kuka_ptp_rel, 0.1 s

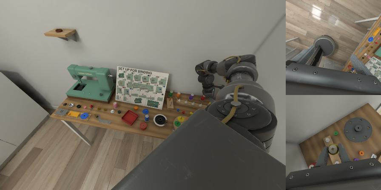R joints 63 79 -99 60 -84 -9 53, 177 -781 121, -53 -21 -82, -36 93 0, 31. L joints 152 40 -123 130 -69 41 -134, 380 280 481, 0 0 -100, 78 -62 0, 110. Torso joints 804. Base. Camera 112 -50 740, 53 -43 -73, -63 -78 0

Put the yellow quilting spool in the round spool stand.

R: PTP_REL {A1 6.27, A2 -1.09, A3 -8.04, A4 2.80, A5 -0.30, A6 4.07, A7 6.93}
R: GRIP(20.8)
L: PTP_REL {A1 0.04, A2 -0.01, A3 -0.05, A4 -0.16, A5 -0.08, A6 0.09, A7 -0.20}
